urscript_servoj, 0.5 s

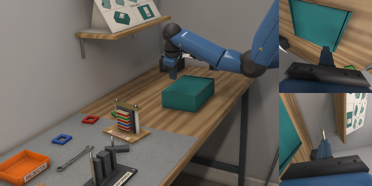R joints -30 -10 97 77 32 13, 548 -74 182, 100 -1 7, -7 0 100, 0. L joints -1 18 95 22 -101 11, 576 124 144, 18 -37 -91, -1 93 -38, 0. Torso joints 722. Base. Camera -18 1350 595, 50 -79 -36, -86 -51 -7
servoj([-0.5318, -0.1821, 1.6918, 1.3356, 0.5604, 0.2319]) # right
rq_move(254) # right
servoj([-0.0201, 0.3209, 1.6653, 0.3829, -1.7644, 0.1840]) # left
rq_move(255) # left
set_torso([0.722])
set_base([0.000, 0.000, 0.0000])

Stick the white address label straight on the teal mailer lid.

servoj([-0.7946, -0.1385, 1.8389, 2.0787, 0.9012, -0.4294]) # right
rq_move(255) # right
